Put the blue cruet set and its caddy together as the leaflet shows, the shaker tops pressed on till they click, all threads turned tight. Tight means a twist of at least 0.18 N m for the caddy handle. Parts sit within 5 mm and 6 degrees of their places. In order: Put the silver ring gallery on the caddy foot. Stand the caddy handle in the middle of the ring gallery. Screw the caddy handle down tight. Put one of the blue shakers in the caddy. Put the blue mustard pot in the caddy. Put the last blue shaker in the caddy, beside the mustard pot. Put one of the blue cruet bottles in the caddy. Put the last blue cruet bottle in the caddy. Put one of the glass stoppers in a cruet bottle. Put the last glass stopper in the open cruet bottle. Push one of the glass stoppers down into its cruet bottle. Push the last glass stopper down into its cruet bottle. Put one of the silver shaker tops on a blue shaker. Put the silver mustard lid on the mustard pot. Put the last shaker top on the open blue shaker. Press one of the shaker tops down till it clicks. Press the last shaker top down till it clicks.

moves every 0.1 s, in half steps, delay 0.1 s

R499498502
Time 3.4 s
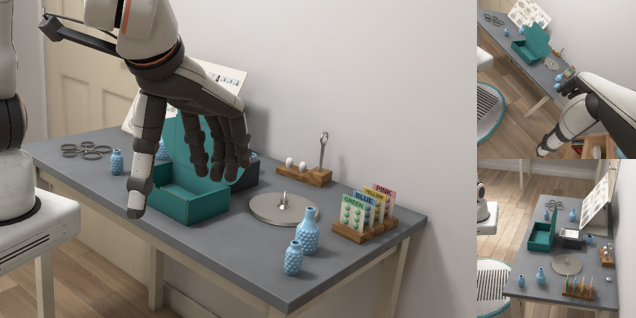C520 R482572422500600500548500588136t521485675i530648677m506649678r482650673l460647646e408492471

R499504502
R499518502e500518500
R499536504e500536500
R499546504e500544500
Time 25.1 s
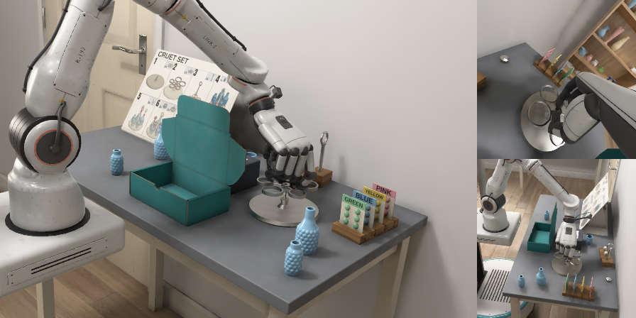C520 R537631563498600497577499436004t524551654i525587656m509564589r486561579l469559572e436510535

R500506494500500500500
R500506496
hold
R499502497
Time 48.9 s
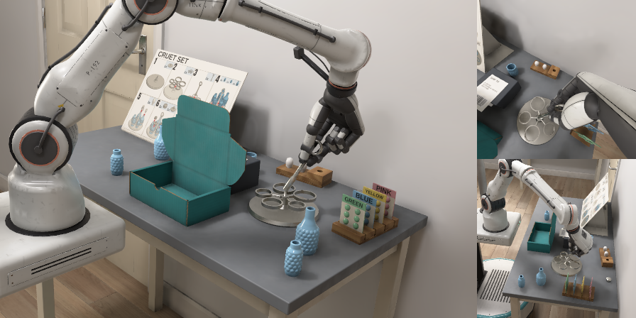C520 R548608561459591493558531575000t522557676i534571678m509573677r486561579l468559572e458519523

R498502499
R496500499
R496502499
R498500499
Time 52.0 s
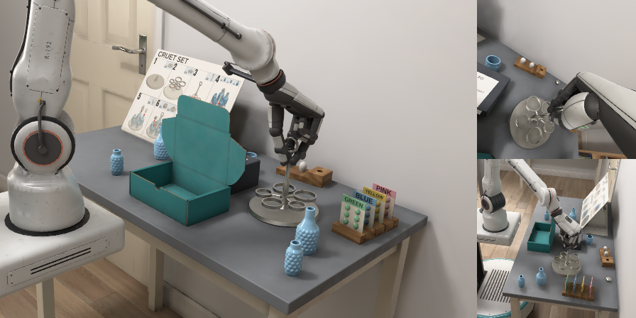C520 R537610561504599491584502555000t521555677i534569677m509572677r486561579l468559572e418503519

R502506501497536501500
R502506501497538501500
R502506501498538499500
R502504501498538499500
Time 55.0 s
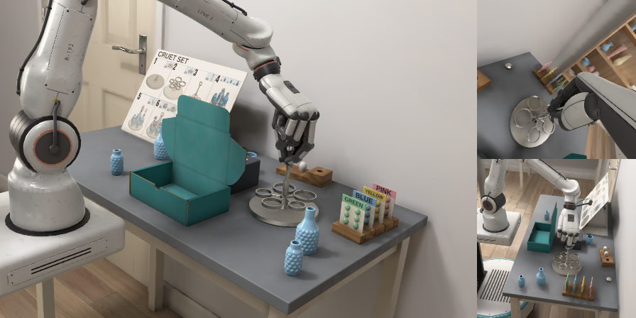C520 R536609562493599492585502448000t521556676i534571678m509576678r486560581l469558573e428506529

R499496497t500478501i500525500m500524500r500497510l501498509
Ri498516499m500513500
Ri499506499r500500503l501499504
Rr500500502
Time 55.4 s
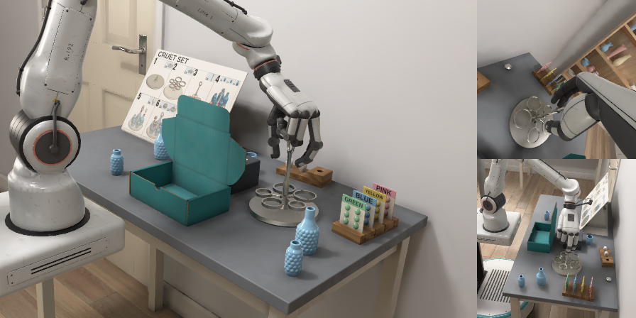C520 R537609562493599492585502448048t521532677i534601678m509602678r486557592l470556583e428506529

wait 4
R498498499
hold
R498496499
R499486497
R501474496501500498500
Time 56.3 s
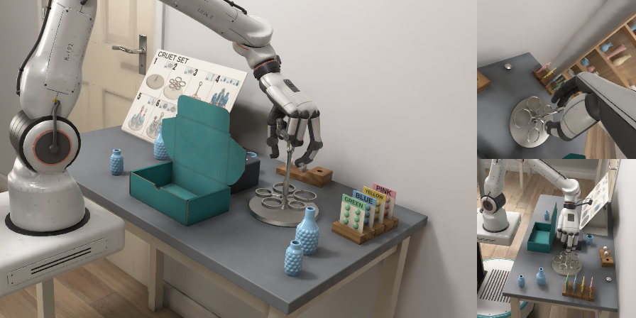C520 R536608562493599492585502448050t521531677i534602678m509602678r486557594l470555585e428506529

R510464491507500494500
R517460485511500489500
R515468482510502491500
R511478489507500494500
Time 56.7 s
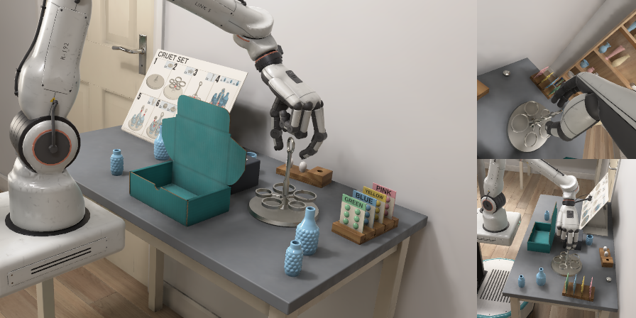C520 R539602561497600496585501448050t521531677i534602678m509602678r486557594l470555585e425505526

R517490505503494497500
R526496517501488498500
R534498513501486498500
R535498503501486498500
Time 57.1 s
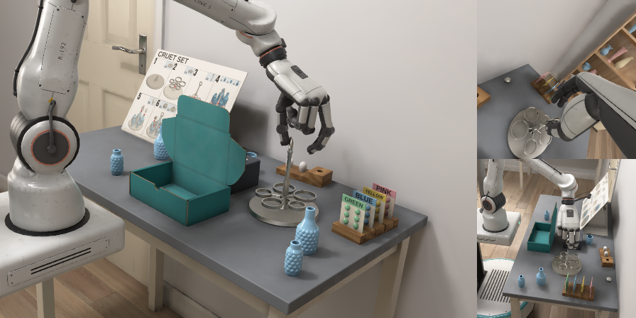C520 R543599561499600499587500451051t519530677i534602678m509602678r486557594l470555585e425505526

R530498488501486498500t503503499
R524498477501486498500
R510498469500486500500t501504499
R498498467500486500500t499504499
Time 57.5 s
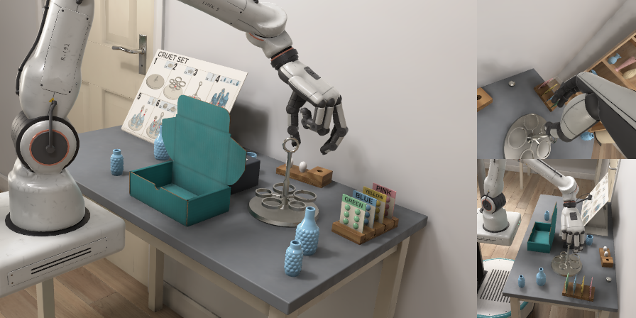C520 R550599560500600500592500461051t523529677i534602678m509602678r486557594l470555585e428505526

R485498473501486498500t497503500
R472500478501484498500t495501500
R465502491500484500500t494498501
R462502504500486500500t495494501
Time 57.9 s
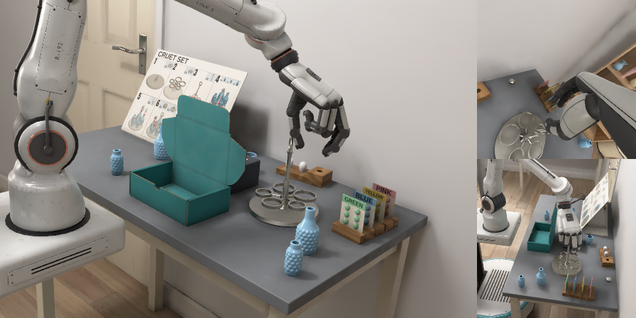C520 R548599555500600500596500472044t524537676i534602678m509602678r486557594l470555585e423504522

R467500519500486500500t498493501
R473500530500484500500t500493501
R488500536500486500500t501493501
R502500539500486500500
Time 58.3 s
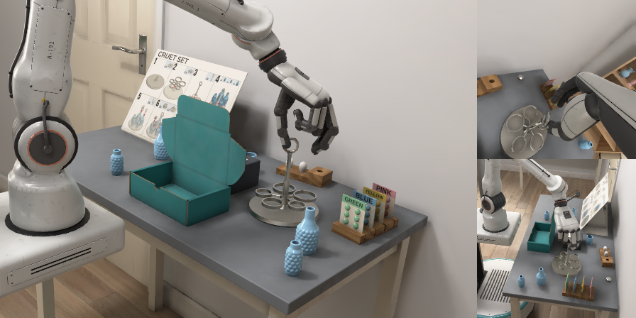C520 R542599558500600500599500483048t518533676i534602678m509602678r486557594l470555585e417503520

R516498536502486501500t503497500
R525498525502486501500t504500500
R532498512502486501500t505502500
R532500500500486500500t504505500
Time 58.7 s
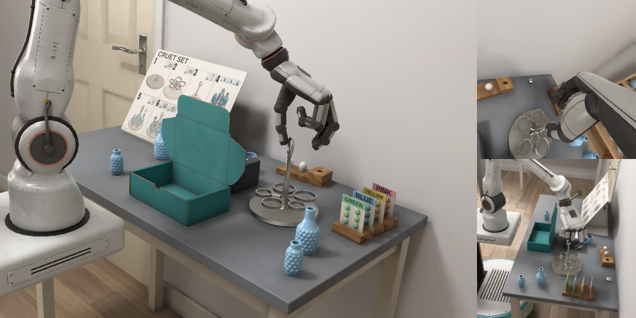C520 R544599566500600499600500494056t519525677i534602678m509602678r486557594l470555585e421504522

R528498488501486498500t502506499
R521498478501486498500t501507499
R507498471503486499500t499507499
R495498468503486499500
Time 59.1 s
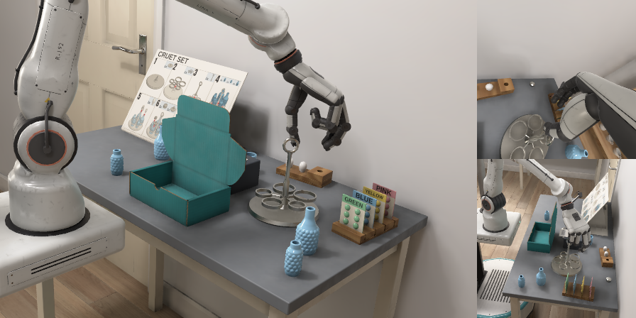C520 R550599564500600499600500505052t525529677i534602678m509602678r486557594l470555585e425505523

R481498471500484500500t495502500
R469500479500484500500t493498500
R462502492500486500500t494495501
R460502504500486500500t496493501
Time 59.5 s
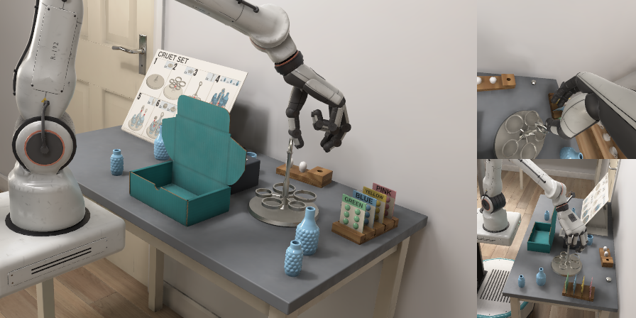C520 R548599559500600500599500516042t523538676i534602678m509602678r486557594l470555585e422504520

R464502520500486500500t499492501
R473500530500486500500t501492501
R488500536500486500500t503494501
R500498539502486501500t504497500
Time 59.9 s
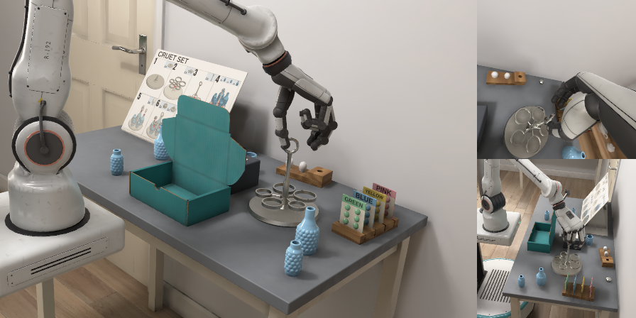C520 R541599562500600499597500526050t517530676i534602678m509602678r486557594l470555585e417503519

R513498533502486501500t505500500
R525498525500486500500t504503500
R531498514502486501500t503505500
R530500501502486501500t502506500
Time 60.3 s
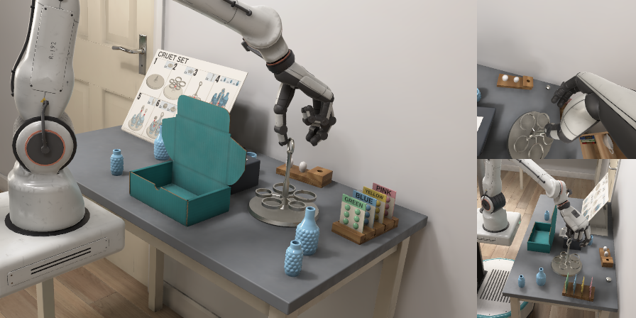C520 R544599570500600499593500537056t521525677i534602678m509602678r486557594l470555585e421504521

R526498484503484499500t500506499
R518498475501484498500t499506499
R508498469501486498500t497504499
R493500467500486500500t495502500
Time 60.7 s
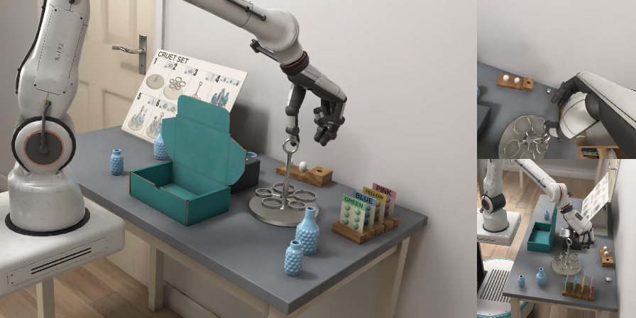C520 R549599568500600500588500547049t526532676i534602678m509602678r486557594l470555585e427505522

R479500470500486500500t494498500
R468500479502486501500t495495501
R462502492502484501500t497492501
R460502504500484500500t499491501
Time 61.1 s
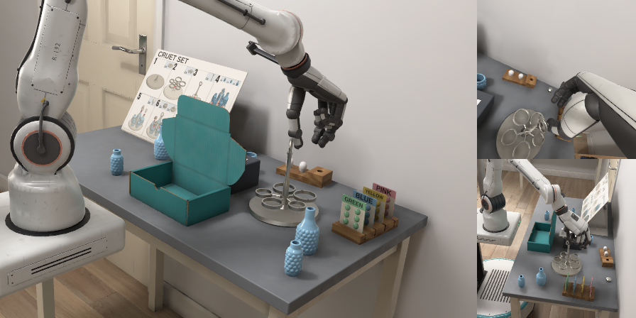C520 R547599563500600500583500556043t520538675i534602678m509602678r486557594l470555585e425504520

R463500518500486500500t501492501
R471498530499488502500t503495501
R486498535499486502500t504497501
R499500536502486501500t505500500
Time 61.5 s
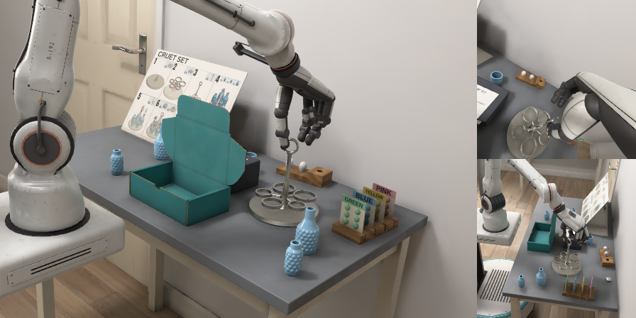C520 R539599566501600500576500565053t517527677i534602678m509602678r486557594l470555585e421504519

R513500533502486501500t504503500
R521498523500486500500t503505499
R528498511500486500500t501506499
R529498498502486501500t500507499
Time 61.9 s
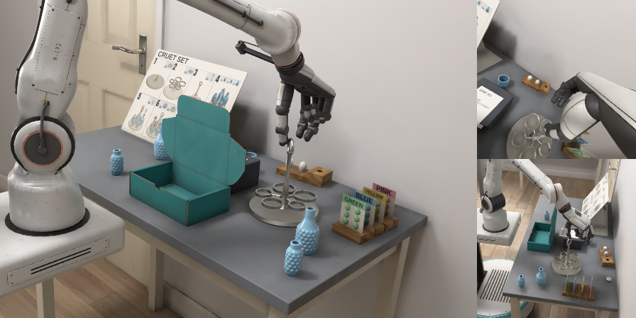C520 R541599573500600499568501573055t523525677i534602678m509602678r486557594l470555585e427505521

R526498484503486499500t498506500
R518498475501486498500
R504500467501486498500t496501500
R492500465500486500500t495498500
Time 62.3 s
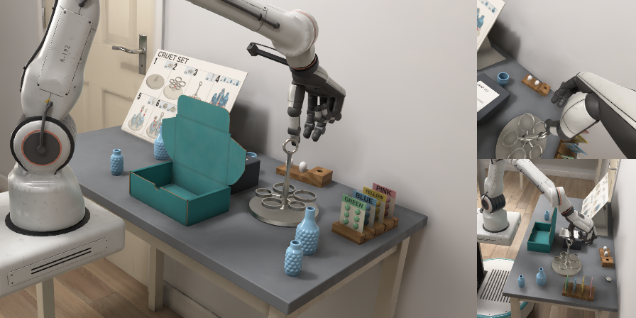C520 R546599572500600500561500579047t525534676i534602678m509602678r486557594l470555585e433507522

R478500468500484500500t495495500
R468500477500484500500t497492501
R459502488500486500500t499491501
R458500503499486502500t501492501
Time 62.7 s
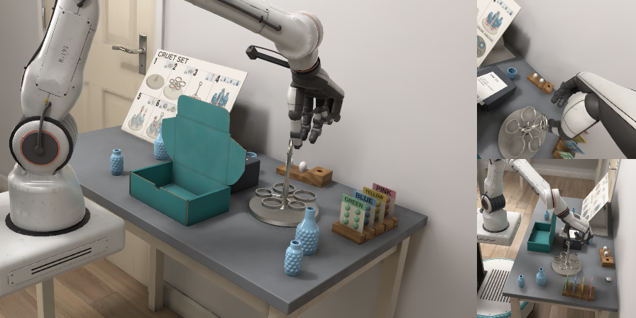C520 R543599566501600500550500586045t518536676i534602678m509602678r486557594l470555585e432506520

R463500518499486502500t503494501
R471498525499488502500t505497501
R482498519501492503500
R496498505t505503500
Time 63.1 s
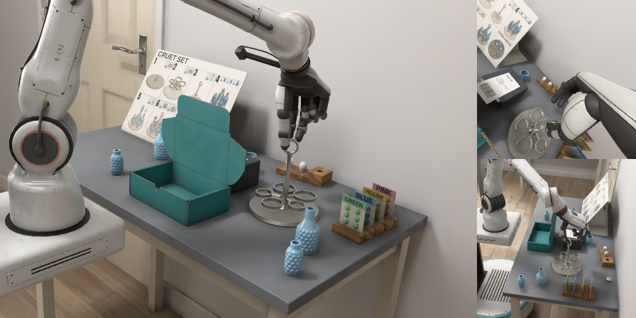C520 R536599569500600499541500591055t518525677i534602678m509602678r486557594l470555585e429505520

R504500491t503505499
R507500483t502506499
R505498487t500506499
R502498494
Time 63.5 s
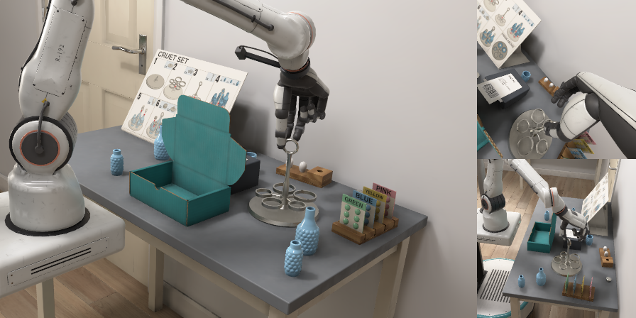C520 R536599568500600500540500592052t524528677i534602678m509602678r486557594l470555585e430506520

Rt498503500
hold
Rt498503500
Rt498503499
R498500499t499501500i500495500m500494500
R498500495500498500500t499500500i500490500m500489500
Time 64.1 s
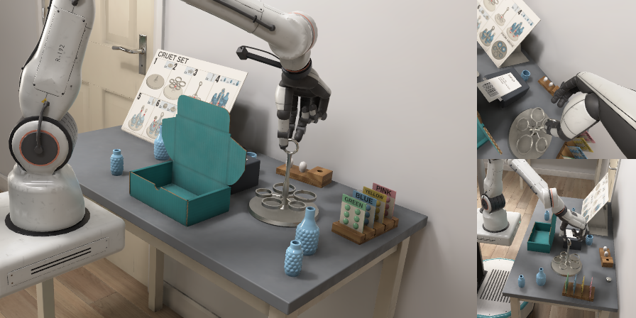C520 R536599567500600500540500592049t522531677i534602678m509602678r486557594l470555585e430506520

R498502493i500489500m500488500
R497504490500498500500i500488500m500487500
R497502490500498500500t500506499i500499500m500498499
R497502490501498498500t502524495i498493497m499492496r500501497l500500497
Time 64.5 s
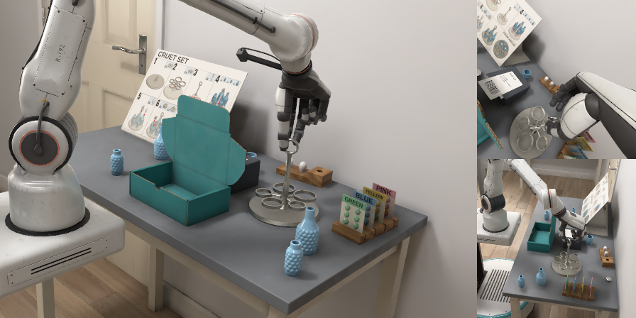C520 R536600566500600500538500592035t521531677i534588678m509586678r486557594l470555585e431506519

R497502492500496500500t500505500i500496500m500497500r500501500l500500499
R497502492i500498501m500498501r500500501l500500501
R498502493500498500500t499492502i501500502
R497502490t501512498i499496499m500495498r500500499l501500500
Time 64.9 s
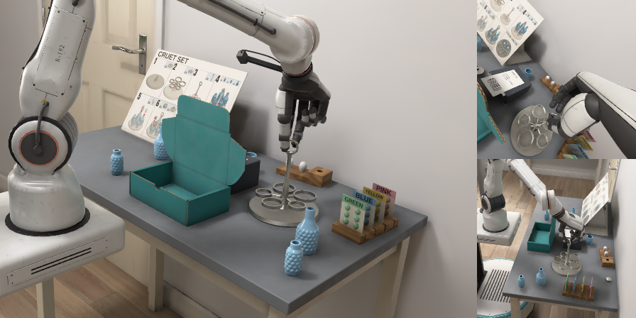C520 R536600564500600500537500593024t521539676i533585678m509584677r486557593l470555584e431506519

R497502490500498500500t503534490i498485495m499485494r500500496l501500496
R497502490500496500500t500504501i500499500m500501501r500500501l501500500
R498502495500506500500t499492503m500505503l500500501
R498500499500522500500t500505499i499496499m500499500r499501500l500501500
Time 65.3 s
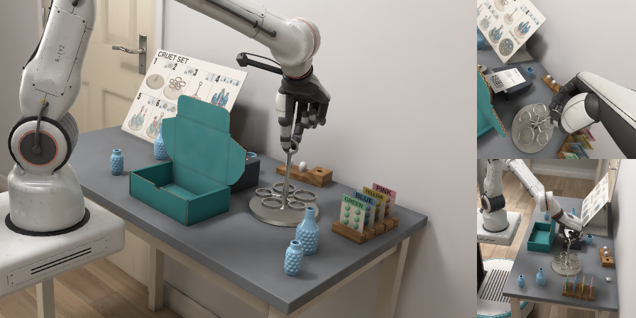C520 R536601562500600500535500594005t522552675i533580677m508578676r486557593l470555583e431506519

R499498502500538500500t503530488i498485494m499487493r500500496l500500496
R499498502498550499500r500500496l501501496
R499496502498556499500t500491504i501507502m501509503r500500502l500500502
R497496501499556497500t501487506i501509503m501511505r500500503l500500503
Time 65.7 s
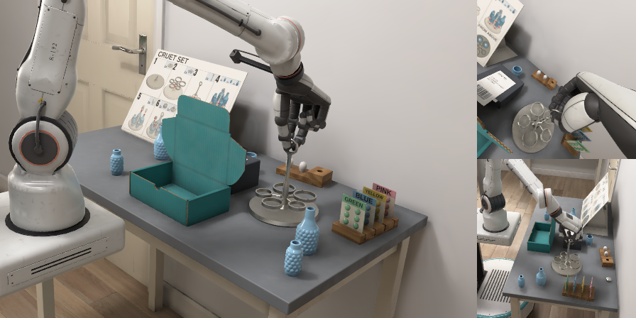C520 R536602562499600500562501579000t520559672i533577676m508575674r486557590l470556581e425504519

R499496502499548497500t501486505i501510503m501511505r500500503
R499498502498542499500t500495501i500503501m500503501l500499501
R500498500500540500500t500501499i500499499m500499499
R502498501498540499500t500503499i500497499m500497499
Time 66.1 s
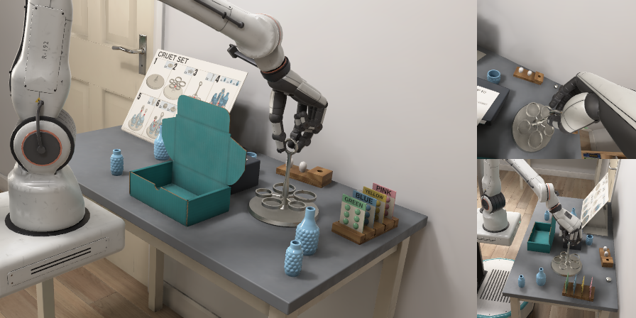C520 R536601563499600500586501552018t521546677i534586679m509586679r486557593l469555584e417503518

R502498501498540499500
R502500501499540497500
R500500500499538497500t500502500m500497499
R500500500498538499500t501503499
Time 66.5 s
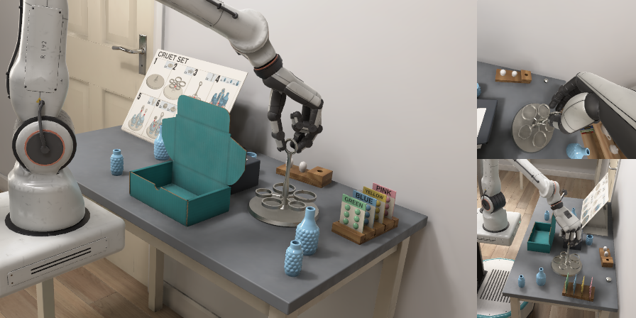C520 R537601563500600501597500524016t520547677i534583678m509586679r486557593l469555584e414503518

R501500498497540501500m499496498
R503500499500546500500t503504499m499495498
R503500497500554500500m499494497
R503498497498558499500t504505499m499493497
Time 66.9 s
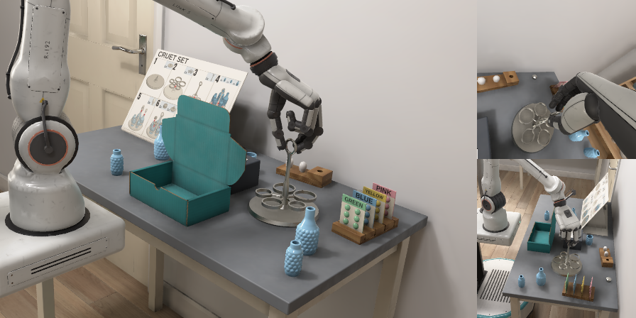C520 R537601563500600501600500492017t519547677i534583678m509587679r486557593l469555584e414503519

R503500497498568499500t504506499
R503498497500582500500t503506499m499493497
R503498497499584502500
R501500498497570501500t503507498
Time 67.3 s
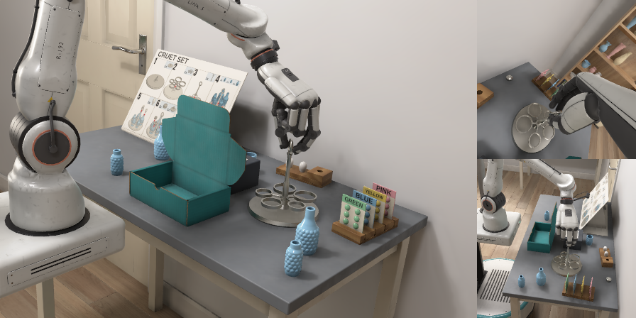C520 R538601563501600501581500441016t520547677i534583678m509585678r486557593l469555584e422504525

R501500498497562501500t504508498m499493497
R499500497499558502500m499492497
R499500497500558504500t505509498
R499500497500558504500t506510498m499490496
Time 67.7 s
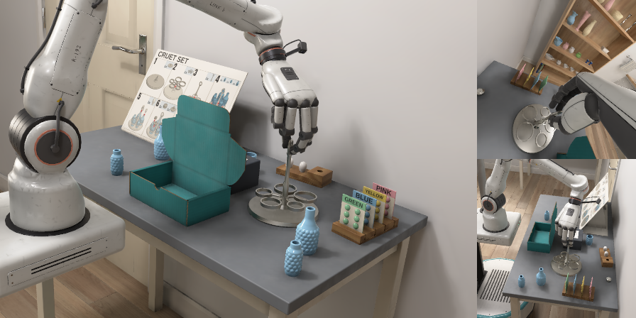C520 R538601562501600500546500411017t518546677i534583678m509587679r486557593l469555584e433508533

R499500497499558502500t508511498
R497500497499560502500m499488495
R497502497501546503500t511513497m499487495
R498502499501524503500t512514497m498486494
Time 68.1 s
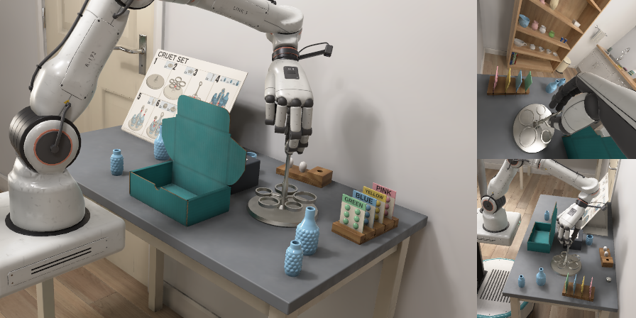C520 R539601561501600500506500400019t516545677i534583678m510588679r486557593l469555584e444514540

R498502499501500503500t514515497m498485494
R497502501499480502500t515516496m498484493
R496500500500466500500t515516496m499484493
R497500501500458500500t514516496m499484493
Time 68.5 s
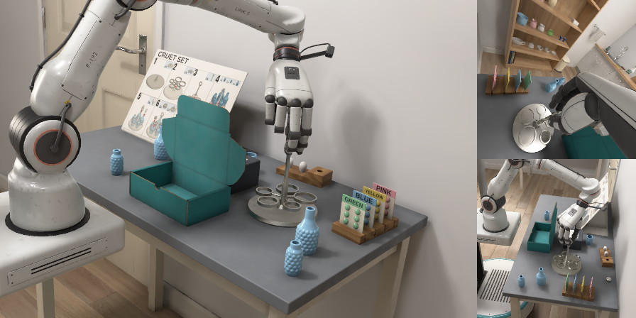C520 R538601562500600499512499401017t519547677i534583678m509586679r486557593l469555584e445515541

R498498499500468500500t513516496m499484494
R500498500501486498500
Rt509515496
hold
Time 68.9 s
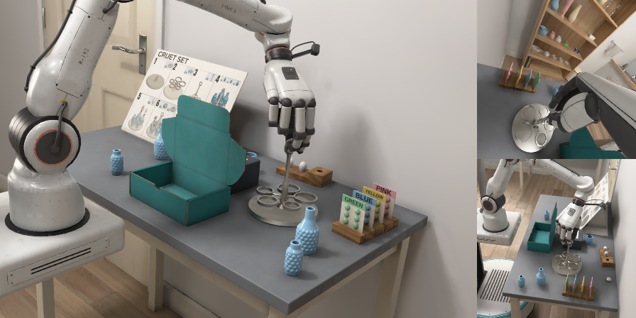C520 R538601562500600500532500405013t524548677i534583678m509583678r486557593l469555584e439511537

Rt507515495
Rt506510495i500505500m498493494
Rt506503496i500511500m498500495
Rt505496497i500515500m498508495
Rt505493498m499510497
Rt502492499m500510500
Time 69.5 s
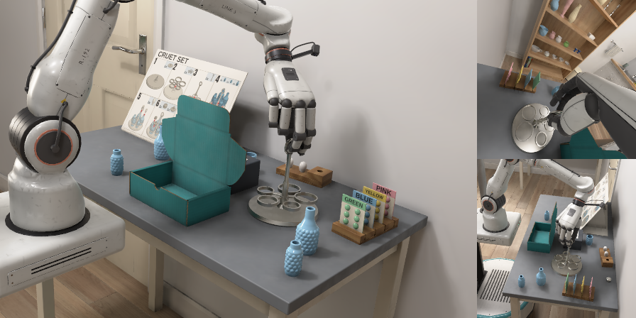C520 R538602562500600500531500405022t526546675i534594678m507586674r486557593l469555584e439511537

R499498497t498492501m501508504
Rt494493502m502505504
Rt494495502
Rt495497502m501501501
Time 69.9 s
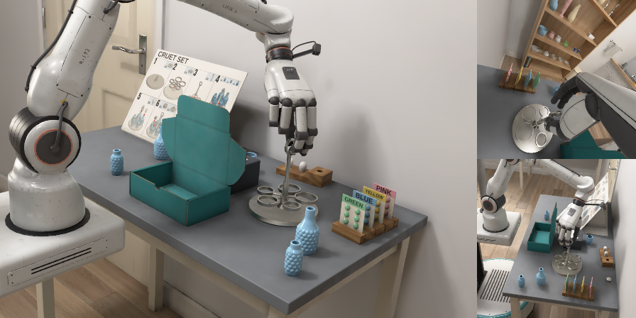C520 R539601562500600500531500405041t526536675i534599678m508598677r486557593l469555584e439511537

Rt498499501
R498488499
R498472499
R495456491502504501500
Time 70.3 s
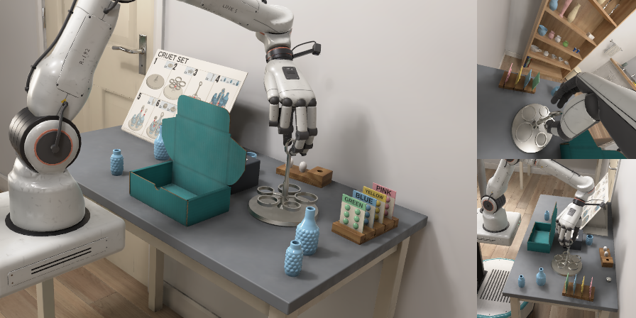C520 R539600562500600500531500405044t522534677i534599678m509599678r486557593l469555584e439511537

R492448477502512501500
R491454451504520501500
R493470420509528504500
R495496393509534506500
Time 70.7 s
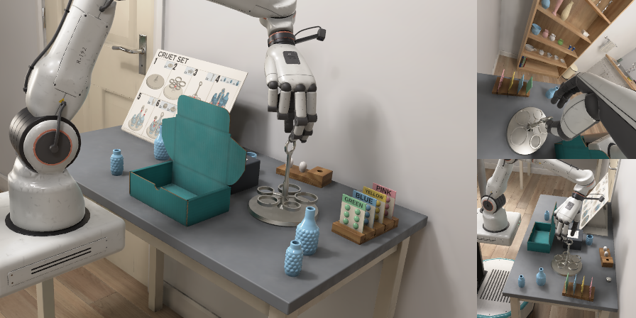C520 R537591557500600501522501403044t522534677i534599678m509599678r486557593l469555584e437510534

R499520382505532504500
R500540380499532502500
R496548383492534499500
R493554386489536500500
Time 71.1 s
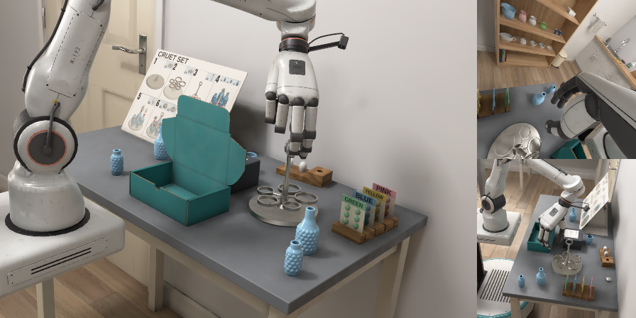C520 R537594533499600507498507400044t522534677i534599678m509599678r486557593l469555584e438509527

R492558383489538500500
R492558388494538500500
R492560394496536500500
R493556409496530500500
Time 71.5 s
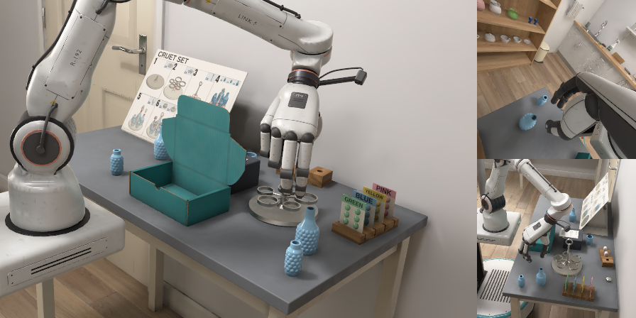C520 R535606508500600502470502405044t522534677i534599678m509599678r486557593l469555584e443510523

R493550429496524500500
R495544453496516500500
R497538480
R500524496498502499500
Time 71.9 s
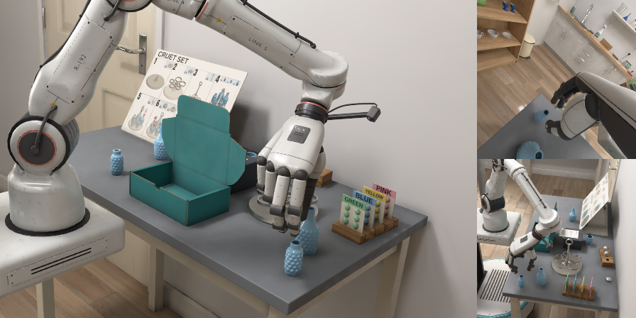C520 R534618492500600501453501412044t522534677i534599678m509599678r486557593l469555584e450513519

R498510499
hold
R497498501
hold
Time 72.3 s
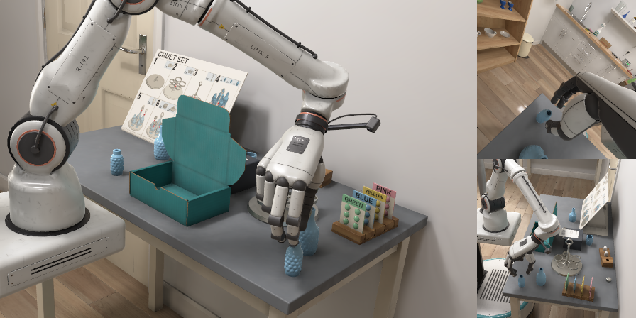C520 R534621491500600500452500412044t522534677i534599678m509599678r486557593l469555584e452514518

hold
R503512497
R507528494
R506538496
